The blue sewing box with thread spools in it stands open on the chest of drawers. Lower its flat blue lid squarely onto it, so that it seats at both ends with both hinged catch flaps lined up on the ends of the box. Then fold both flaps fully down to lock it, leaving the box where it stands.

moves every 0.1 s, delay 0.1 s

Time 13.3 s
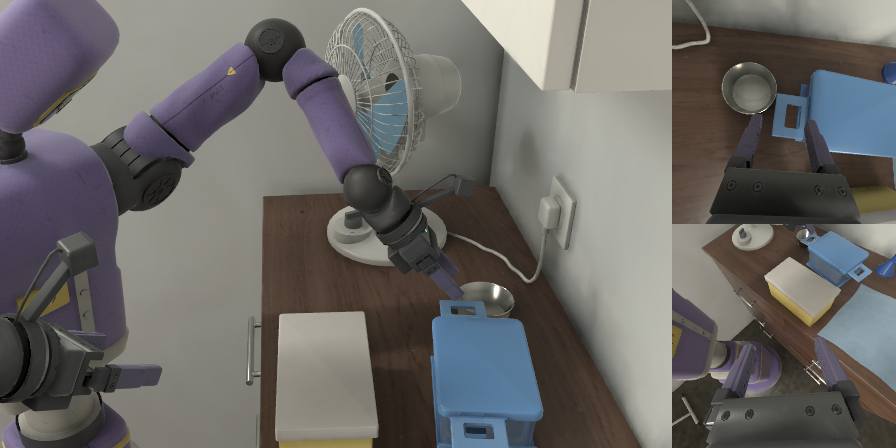C530 R454620384550557565580498440068e388629353 L544652459565575488497488401048e481580494

L501495496483494501504
L500496496483495501500e500513514
L500497496483495501503e500515514
L500497496483495501500e500519515
L500497497483494500504e500521515
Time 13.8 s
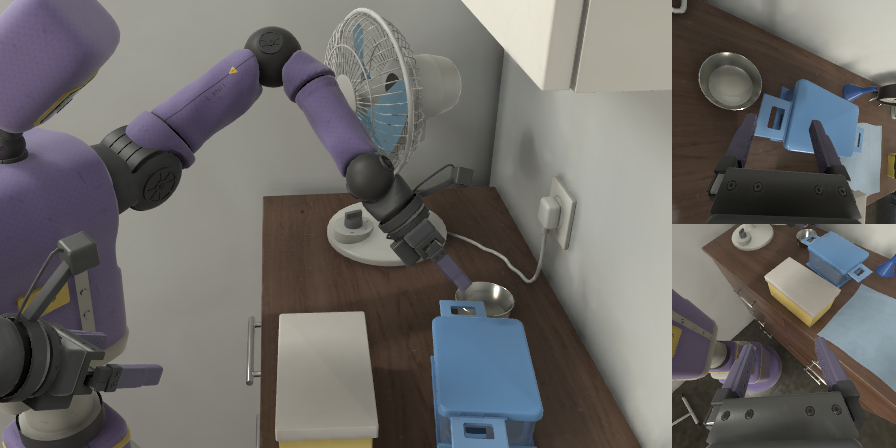C530 R454620384550557565580498440068e388630353 L545650456565569470509454412060e480589506

L500498497484494500500
L500500497484495501500
L500506497486496501500
L498513496490497501500
L497517495495498500500
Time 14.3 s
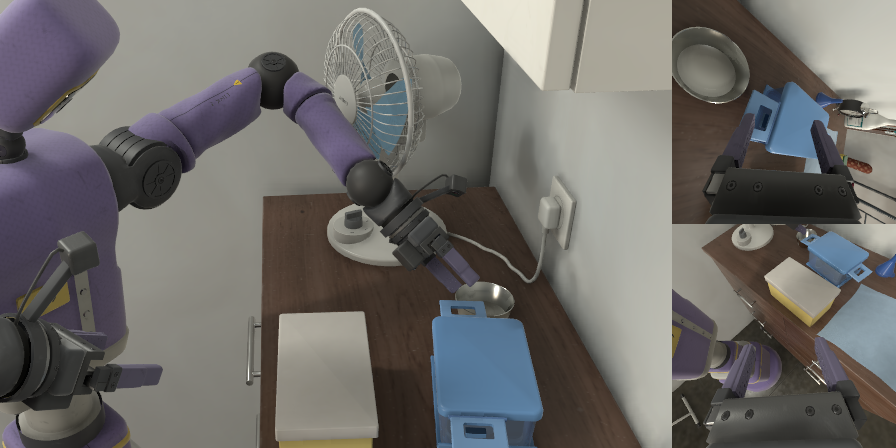C530 R454620384550557565580498440068e388629353 L547652454568560457517431430064e479603513

L496519494
L496519493
L496517492
L496511492502499502500
L496506490503500504500
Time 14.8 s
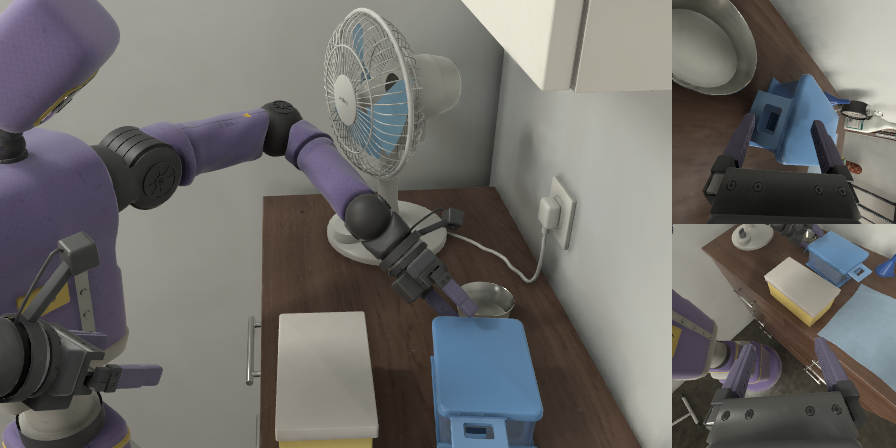C530 R455620384550557565580498440068e388629353 L546662450568559457519429432064e479624513

L496506491502501503500
L497507496
L497509501
L498511501500500501500
L498511500498501501500
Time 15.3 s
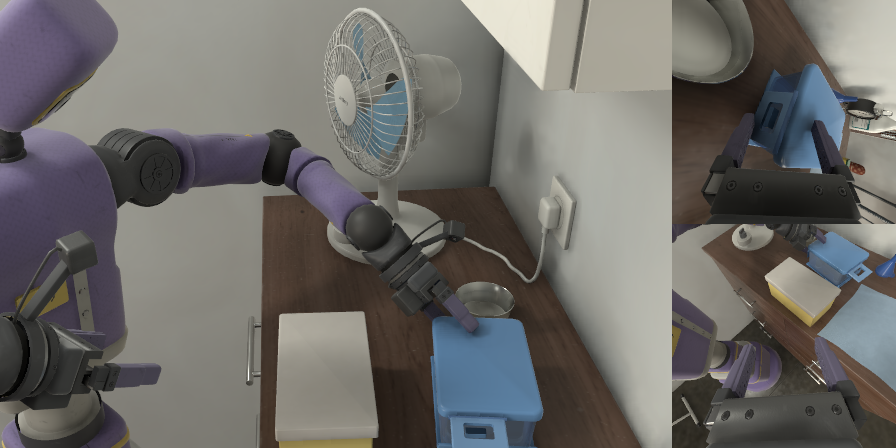C530 R454620384550557565580498440068e388629353 L546664447567561457520430431066e480629511

L498511499496501501490
L498510498496500500490
L498509498497500500490
L498509499497500501500
L498510498497500502500
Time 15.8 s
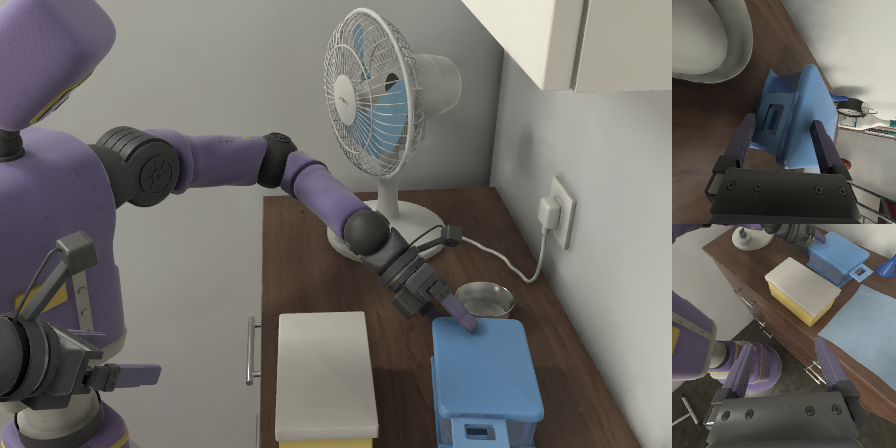C530 R454620384550557565580498440068e389630353 L546664446569554452517423438061e478631512

hold
hold
L497510500501500502508
L496510502
L496509502505500504500
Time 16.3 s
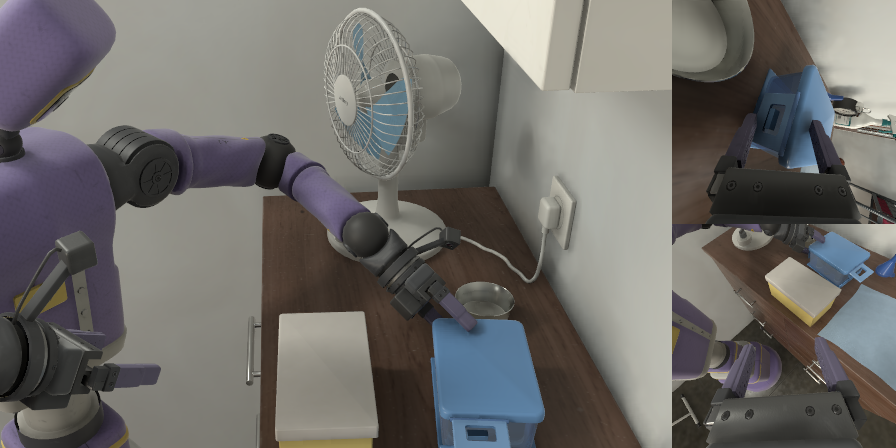C530 R454620384550557565580498440068e388630353 L546664446569552450516421441061e478631512

L496508503509500505510
L496504504510501505505
L498494504510501503500
L499480502512502501500
L499466499514504500500
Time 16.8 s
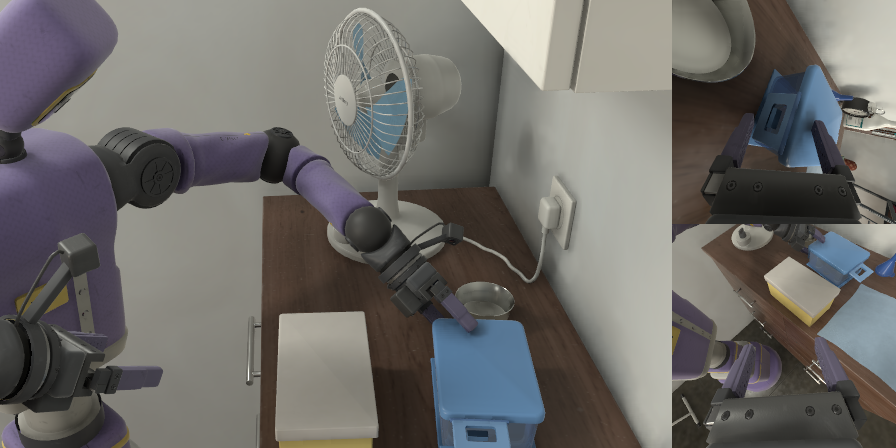C530 R455620383550557565580499440068e388630353 L546663447566561457519430431066e480626511

L497465494516506499500
R497499500 L496471488516507497500
L497481485516507497500
L498488485517507497500
L499492484517507496500
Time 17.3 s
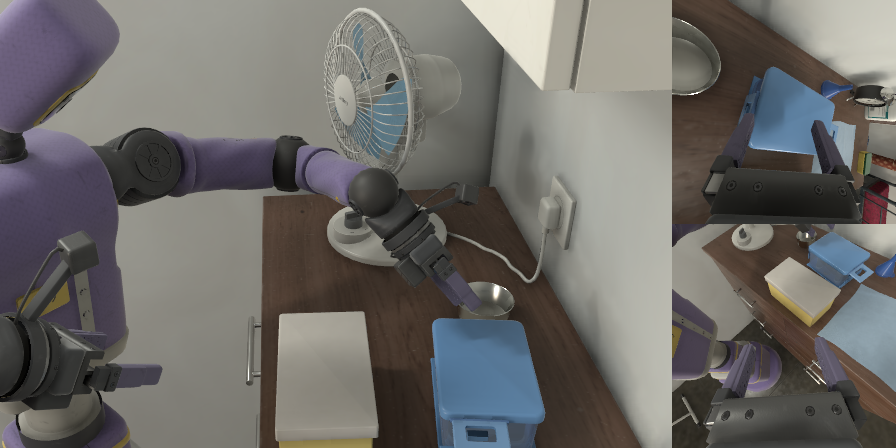C530 R454620384550557565580498440068e388629353 L546648441564570469508453412066e487630501

L499494484516507496500
R498500501 L498495484516507497500
L498496484516507497500
L498497484516507497500
L498498484516507497500
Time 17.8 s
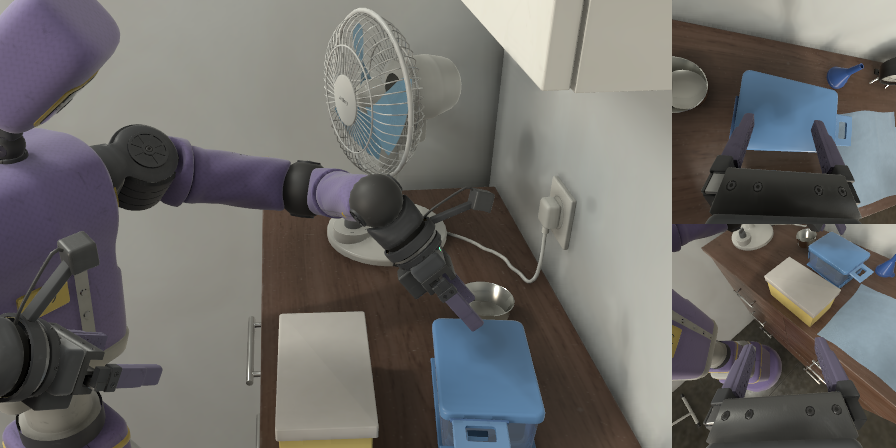C530 R454620384550557565580498440068e388629353 L546646433565574481494480402066e491631489

L499499483516507497500
L499499483516507496500
L498498484516507496500e504493476
L498498484516508497500e504489476
L499498484516508497500e503487476
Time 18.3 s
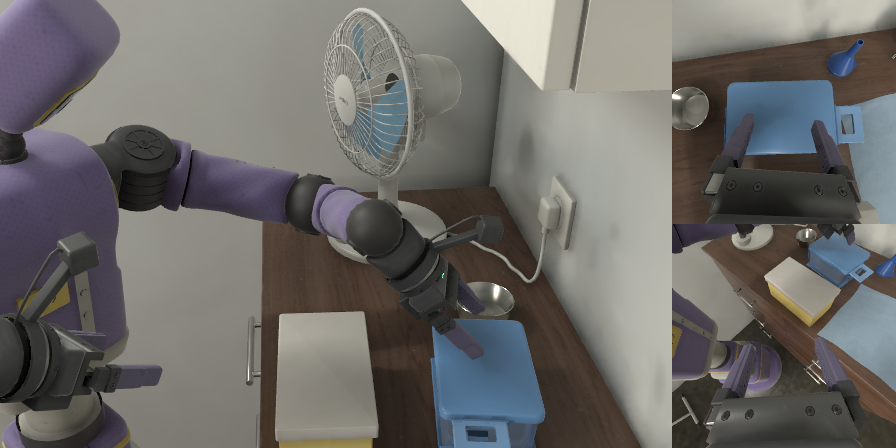C530 R454620384550557565580498440068e388629353 L546645423568573497479515403066e495628473

L499499483516507497500e502486475
L498499483516507497500e500488475
L498499482516507497500e498489473
L499500481516507497500e496489471
L499501481516507497500e494490470
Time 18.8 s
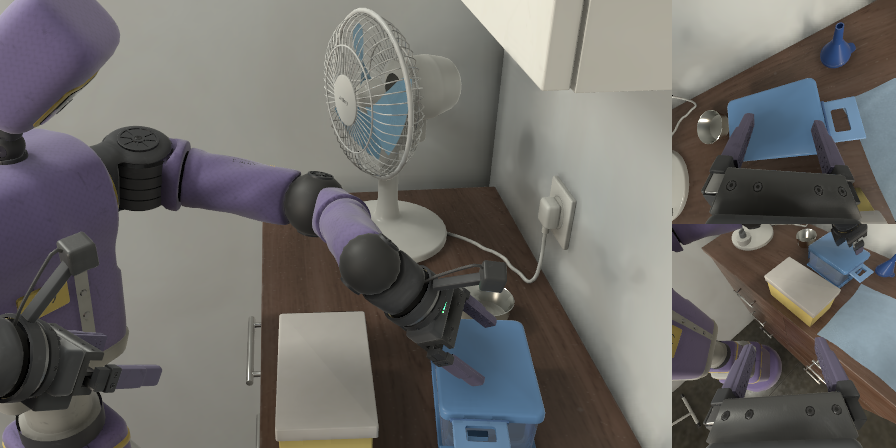C530 R454620384550557565580498440068e388629353 L546645413572568510469546417066e495621460

L498504477516508497500e491489466
L498508475515507497500e487490461
L499514480511505497500e486498466
L498519487507504498500
L498523497
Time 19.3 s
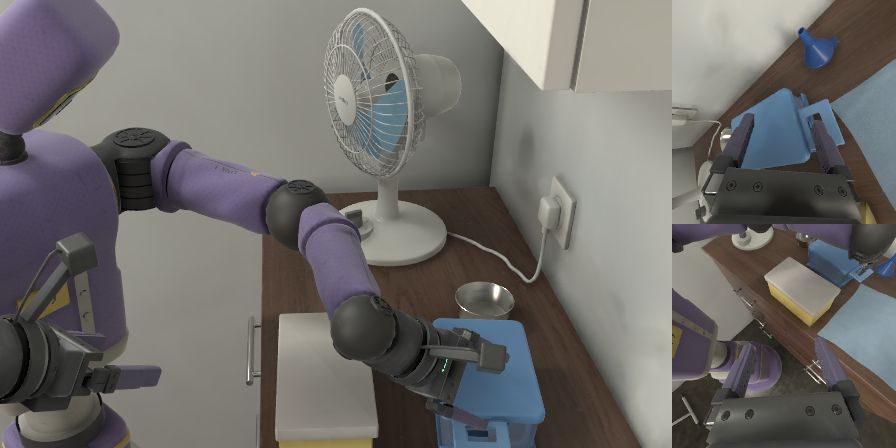C530 R454620383550557565580498440068e388630353 L546651400578560519463567436066e489618444

L498523505
L498521511e501506503
L498517514500500501500
L499511515500500503500
L500506514499500505500
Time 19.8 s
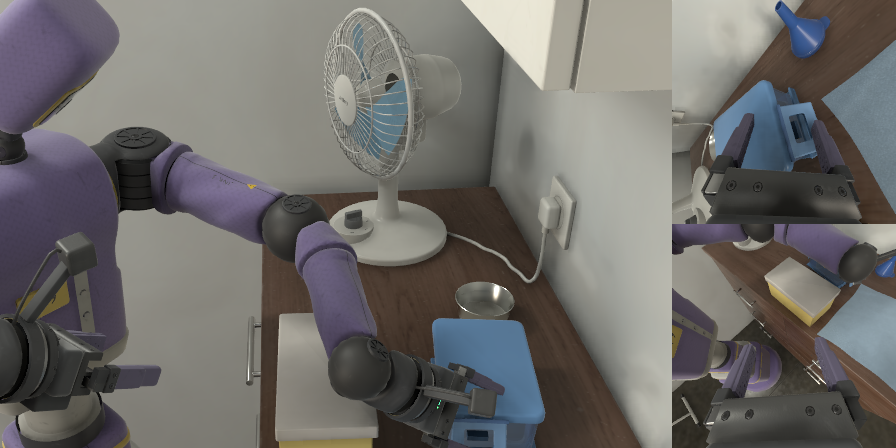C530 R454620383550557565580498440068e388629353 L546662404577560519462568438066e491621448

L499506509499500504500
L499508504
L499508503
L499510503
L500510504502500500500
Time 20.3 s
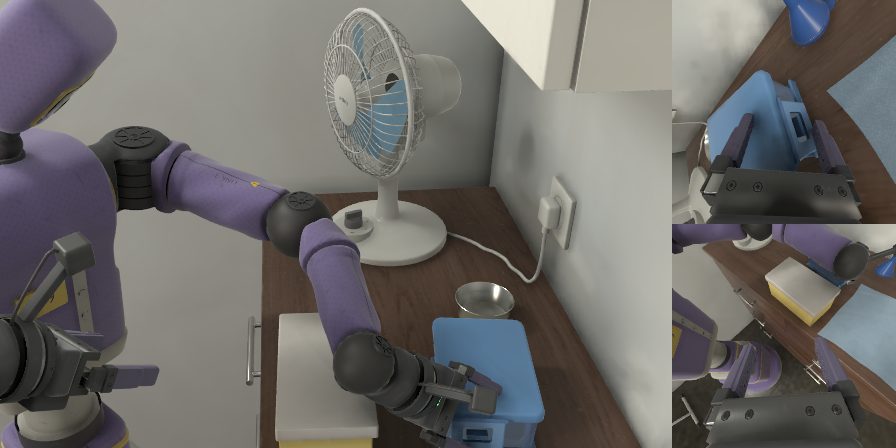C530 R454620383550557565580498440068e388629353 L546664406576562518460567438067e491622449

L500509505504499499492
L501508505504499499500
L501508506504500499490
L501509506504500500500
R501499502 L502509507503499500500
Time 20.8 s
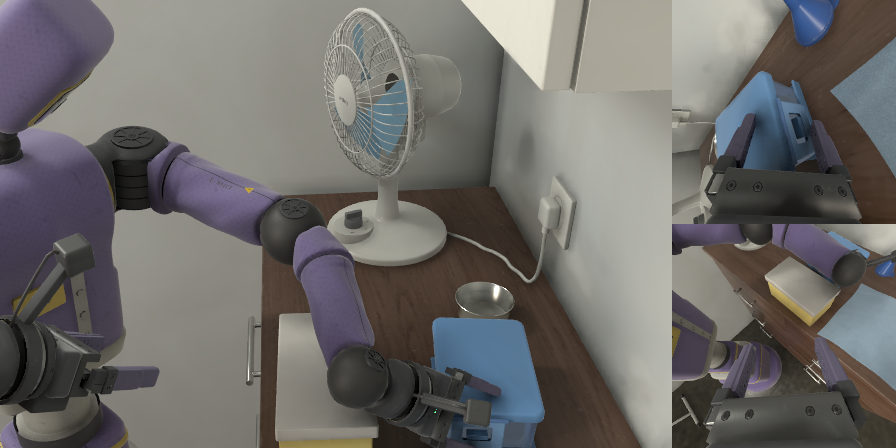C530 R454620383550557565580498440068e389629353 L546664406580555523464575444061e490623446

L502509507502499501500
hold
L501509507501500503506
hold
hold
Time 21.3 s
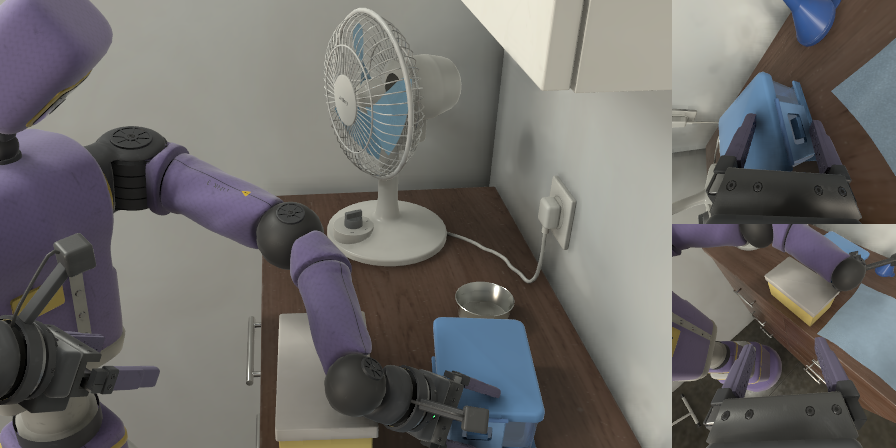C530 R454620383550557565580498440068e389629353 L546664406581554525466576445061e489624446

L501509507502499501500
L502509507503499501500
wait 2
L502509507501500502500
hold
L501509507
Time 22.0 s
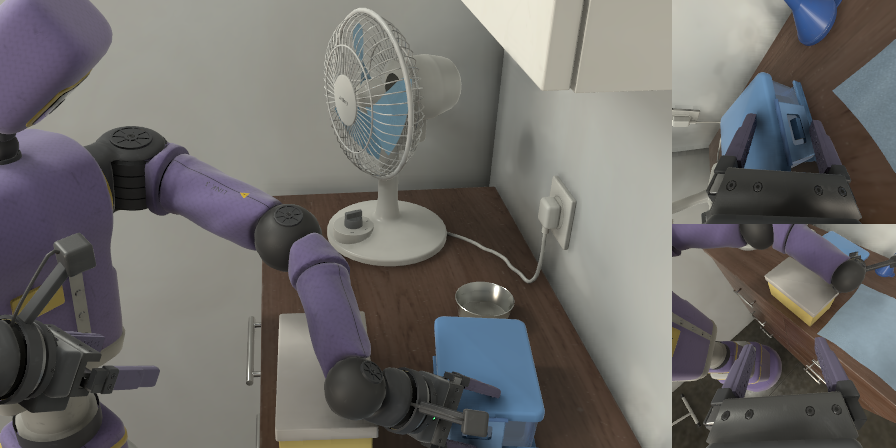C530 R454620383550557565580498440068e389629353 L546664406581552526467578447061e489624445

L498509503
L495509500
L495508499496500505500
L495507500492500508510
L496503499490500509504
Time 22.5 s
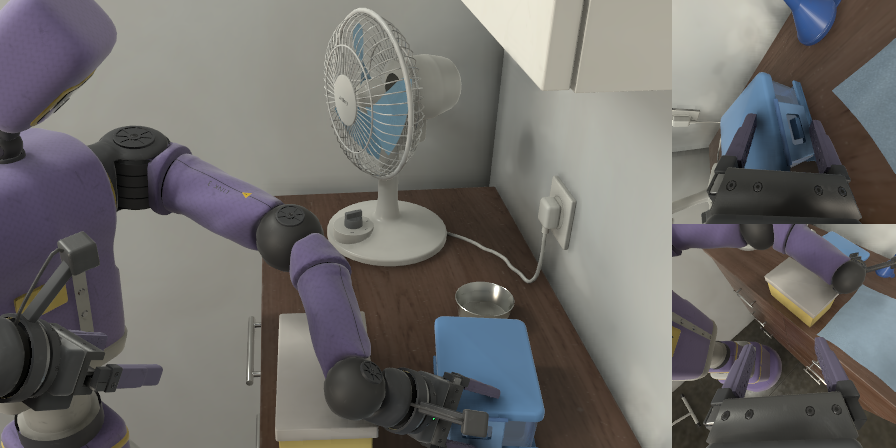C530 R454620384550557565580498440068e388629353 L546664406580555524465576445060e489623446

L497497498491500508508
L499481500492499506500
L499466502494500504500
R499499503 L496455505497500501500
L492451508
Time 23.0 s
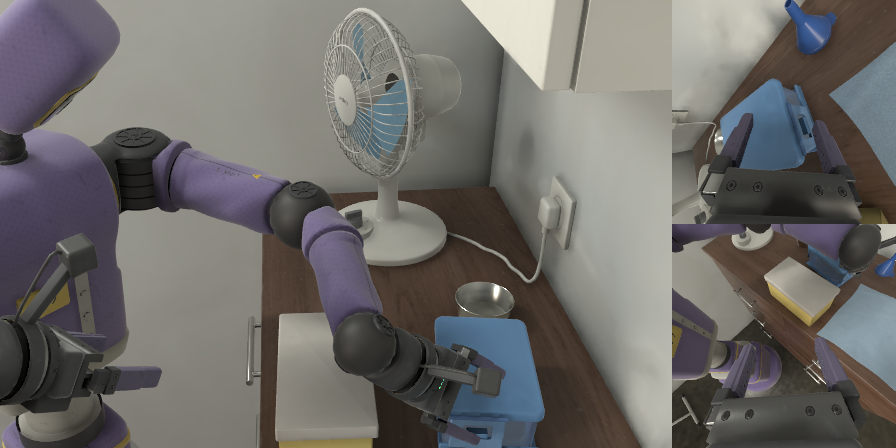C530 R454620383550557565580498440068e388629353 L545651405575564518459566437068e492616451

L483459515500500498500
R499500501 L474471522501501496500e507485523
L472484525501501496500e505487524
L475493523500500497500e503489519
L484498515
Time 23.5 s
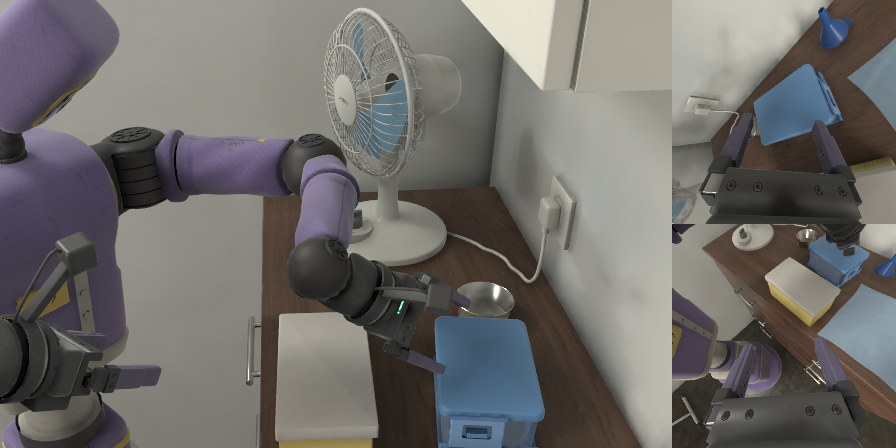C530 R454620383550557565580498440068e387629353 L533637415579559516462568438068e495607464

L494501506501499500500
hold
hold
hold
hold
L499500501
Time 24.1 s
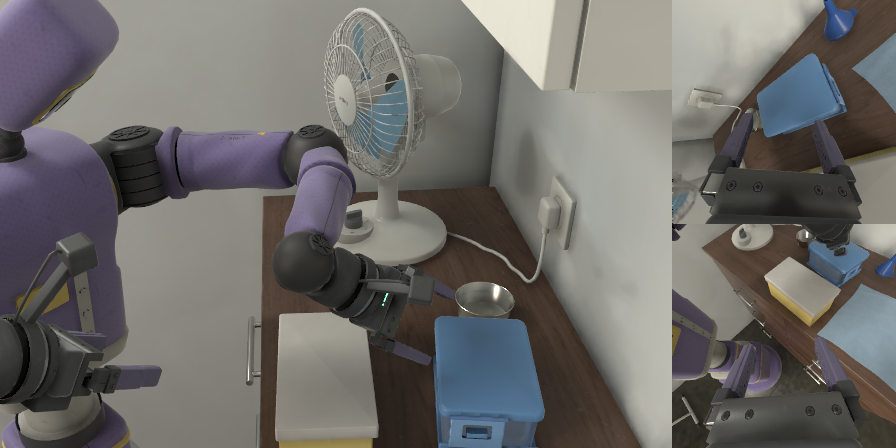C530 R454620383550557565580498440068e388629353 L532638417579559518462569438068e495607465

hold
hold
L499500502
hold
hold
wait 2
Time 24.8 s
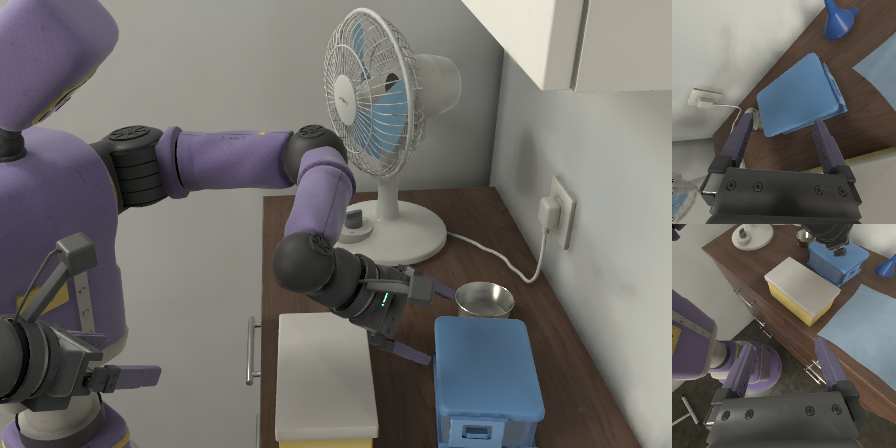C530 R454620383550557565580498440068e388629353 L532638417579559518462569438068e495607465

hold
hold
hold
hold
hold
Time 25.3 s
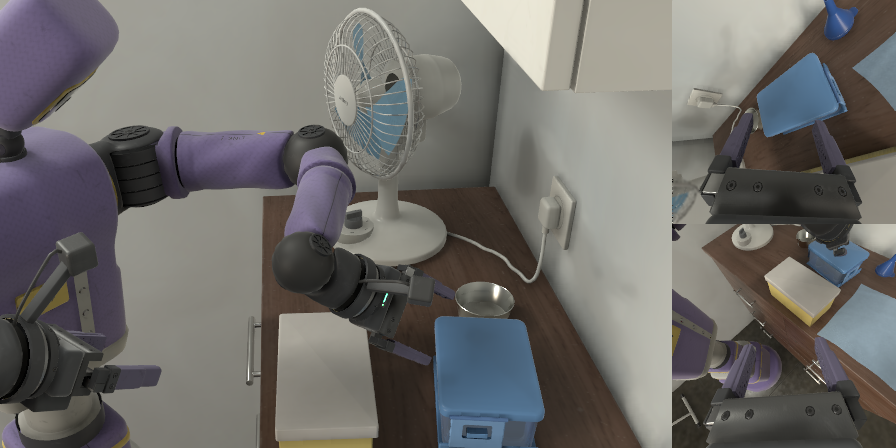C530 R454620383550557565580498440068e388629353 L532638417579559518462569438068e495607465

done
